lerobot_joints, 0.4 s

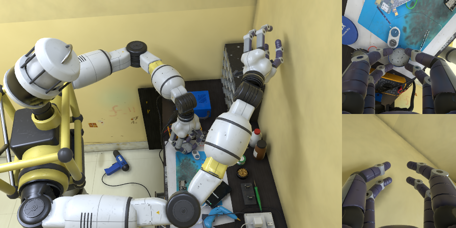R joints 87 14 -57 65 96 -25 -58, 1035 104 671, 57 82 9, -53 28 80, 51, tips 29 -39 235, 29 38 234, -29 38 234, -29 -38 234. L joints 83 26 -89 98 -94 87 -86, 662 94 36, -2 -4 -100, -93 -37 4, 35, tips 30 29 233, 29 -32 234, -29 -33 233, -29 33 234. Torso joints 581. Camera 437 -926 1488, 10 66 -75, 98 -21 -6
{"right_j1.pos": 87.2, "right_j2.pos": 13.8, "right_j3.pos": -56.7, "right_j4.pos": 64.6, "right_j5.pos": 96.0, "right_j6.pos": -24.7, "right_j7.pos": -57.5, "right_grip.pos": 25, "right_thumb_x.pos": 29.5, "right_thumb_y.pos": -38.5, "right_thumb_z.pos": 234.8, "right_index_x.pos": 29.5, "right_index_y.pos": 38.2, "right_index_z.pos": 234.5, "right_middle_x.pos": -29.5, "right_middle_y.pos": 38.2, "right_middle_z.pos": 234.5, "right_ring_x.pos": -29.5, "right_ring_y.pos": -38.2, "right_ring_z.pos": 234.4, "left_j1.pos": 83.1, "left_j2.pos": 26.1, "left_j3.pos": -88.6, "left_j4.pos": 98.4, "left_j5.pos": -94.5, "left_j6.pos": 87.3, "left_j7.pos": -86.1, "left_grip.pos": 17, "left_thumb_x.pos": 29.5, "left_thumb_y.pos": 28.9, "left_thumb_z.pos": 232.5, "left_index_x.pos": 29.5, "left_index_y.pos": -31.9, "left_index_z.pos": 233.6, "left_middle_x.pos": -29.5, "left_middle_y.pos": -32.5, "left_middle_z.pos": 233.3, "left_ring_x.pos": -29.5, "left_ring_y.pos": 33.0, "left_ring_z.pos": 234.0, "t1.pos": 580.7}

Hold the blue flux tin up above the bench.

{"right_j1.pos": 87.2, "right_j2.pos": 13.8, "right_j3.pos": -56.7, "right_j4.pos": 64.6, "right_j5.pos": 96.0, "right_j6.pos": -24.7, "right_j7.pos": -57.5, "right_grip.pos": 26, "right_thumb_x.pos": 29.5, "right_thumb_y.pos": -39.3, "right_thumb_z.pos": 234.6, "right_index_x.pos": 29.5, "right_index_y.pos": 38.6, "right_index_z.pos": 234.6, "right_middle_x.pos": -29.5, "right_middle_y.pos": 38.7, "right_middle_z.pos": 234.6, "right_ring_x.pos": -29.5, "right_ring_y.pos": -38.6, "right_ring_z.pos": 234.5, "left_j1.pos": 83.7, "left_j2.pos": 26.1, "left_j3.pos": -88.2, "left_j4.pos": 98.6, "left_j5.pos": -94.0, "left_j6.pos": 87.8, "left_j7.pos": -85.9, "left_grip.pos": 10, "left_thumb_x.pos": 29.6, "left_thumb_y.pos": 23.9, "left_thumb_z.pos": 231.6, "left_index_x.pos": 29.5, "left_index_y.pos": -19.7, "left_index_z.pos": 229.7, "left_middle_x.pos": -29.5, "left_middle_y.pos": -20.3, "left_middle_z.pos": 230.4, "left_ring_x.pos": -29.5, "left_ring_y.pos": 20.0, "left_ring_z.pos": 230.0, "t1.pos": 580.7}
